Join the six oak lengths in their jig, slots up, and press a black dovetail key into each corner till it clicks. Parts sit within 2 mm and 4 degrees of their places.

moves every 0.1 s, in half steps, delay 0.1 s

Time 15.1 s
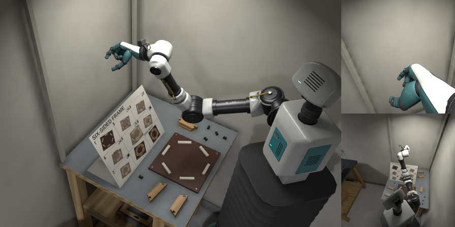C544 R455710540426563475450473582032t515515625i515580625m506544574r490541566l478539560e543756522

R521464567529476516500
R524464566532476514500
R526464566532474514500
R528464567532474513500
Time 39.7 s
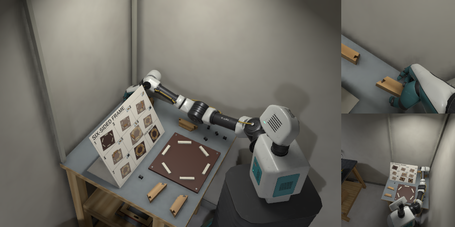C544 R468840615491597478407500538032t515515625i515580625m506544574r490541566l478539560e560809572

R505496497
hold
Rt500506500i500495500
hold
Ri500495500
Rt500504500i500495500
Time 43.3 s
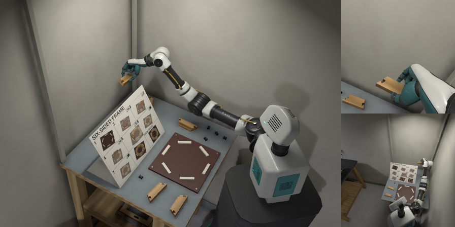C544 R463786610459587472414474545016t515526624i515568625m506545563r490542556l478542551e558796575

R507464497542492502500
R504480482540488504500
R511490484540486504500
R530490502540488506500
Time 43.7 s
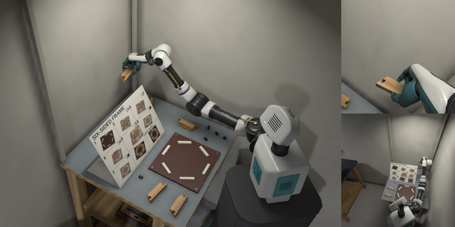C544 R464780612459591492413463533016t515526624i515568625m506545563r490542556l478542551e557796573

R530492522540494506500
R507506534541498508500
R493494517529494506500
R505458483509484504500
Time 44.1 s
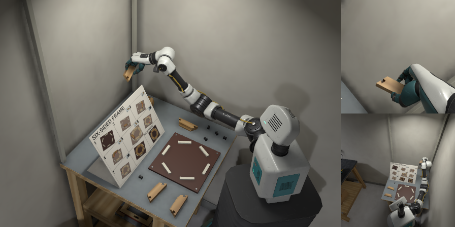C544 R468779615455588517413453515016t515526624i515568625m506545563r490542556l478542551e563802578

R533420449493474503500
R554408433488470500500
R563416427489470496500
R565428421489468494500
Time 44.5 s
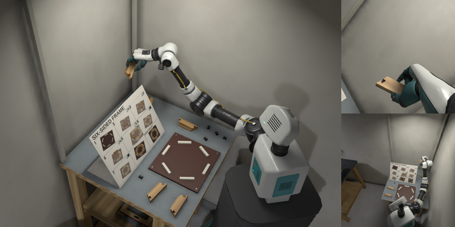C544 R471769609451587512413451502016t515526624i515568625m506545563r490542556l478542551e562798579

R561444410493468493500
R557456399498466491500
R547472389502468490500
R536488383504470491500
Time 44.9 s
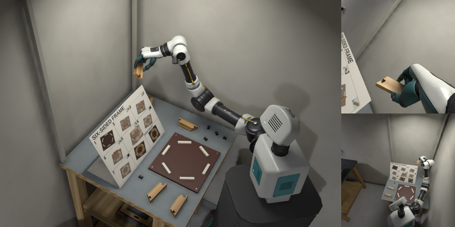C544 R481759594453589500412454488016t515526624i515568625m506545563r490542556l478542551e563793580

R521506376504472491500
R508520377506474491500
R498532379505476493500
R493540382503478496500
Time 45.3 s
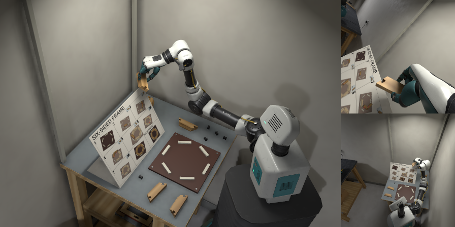C544 R486758570460591494414460468016t515526624i515568625m506545563r490542556l478542551e558796575

R488546387500480498500
R485550391500480498500
R482548405500482500500
R486538428500486500500
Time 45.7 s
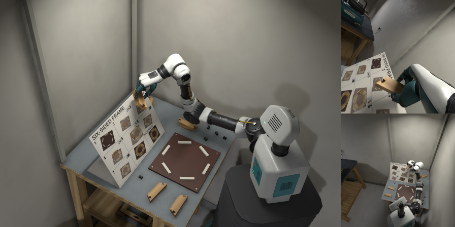C544 R484768548463592490419462456016t515526624i515568625m506545563r490542556l478542551e553804565

R491522455
R498506479
R502500492
hold
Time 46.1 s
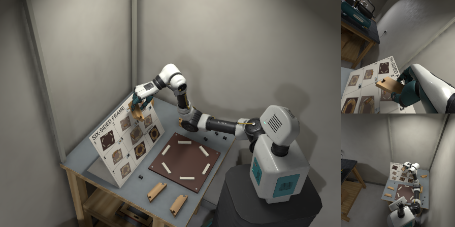C544 R481774538463592488421462451016t515526624i515568625m506545563r490542556l478542551e550809558

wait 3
R502496498
R500496498
hold
hold
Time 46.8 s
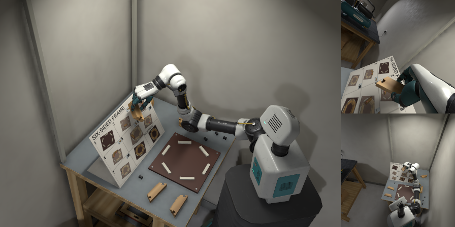C544 R481774537463592488421462451016t515526624i515568625m506545563r490542556l478542551e550810558

hold
R502494498
R504488499e505494507
R504478499500500502500e507482505
R506464499e507470504
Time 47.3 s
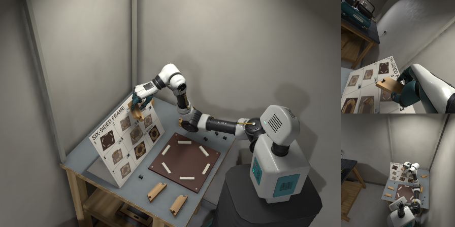C544 R481773538463592488421462451016t515526624i515568625m506545563r490542556l478542551e550809558

R506456499e507460497
R505448497e504450493
R503438496e502442488
R503438496e504442491
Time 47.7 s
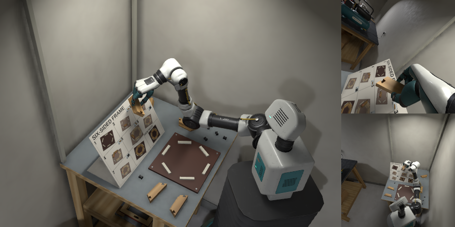C544 R481764538463592487422462451016t515526624i515568625m506545563r490542556l478542551e551802557

R502446498e507448495
R502452498e509452498
R502452498e509452498
R502450498e509450498
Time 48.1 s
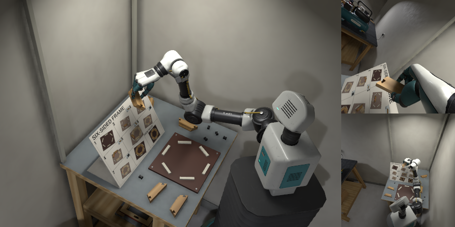C544 R481754538463592487422462451016t515526624i515568625m506545563r490542556l478542551e552791555

R503448496e508450500
R503448496e508450500
R501448496e506448499
R500450498e506448499
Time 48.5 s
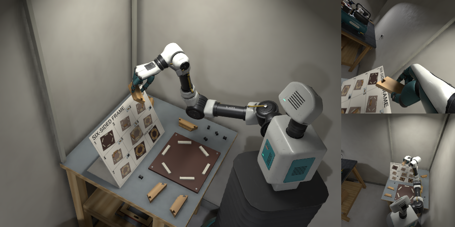C544 R481745538463592487422462451016t515526624i515568625m506545563r490542556l478542551e553781553

R500450498e506450501
R502450498e506452501
R503450496e506452501
R503450496e506450501
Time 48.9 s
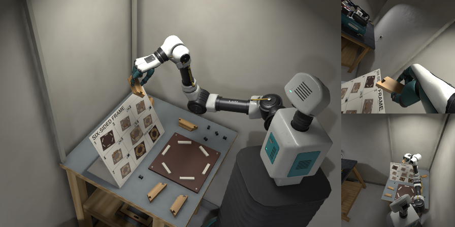C544 R481736538463592488422462451016t515526624i515568625m506545563r490542556l478542551e554771552

R503450496e505450503
R502450498e505450503
R502454498e505454505
R502452498e504454503
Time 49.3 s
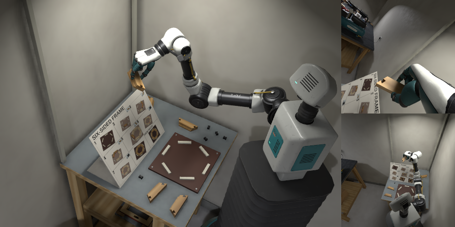C544 R481727538463592488422462451016t515526624i515568625m506545563r490542556l478542551e554762552

R503458496e503458505
R503464496e507464507
R503474496e506474509
R502484498500500500500
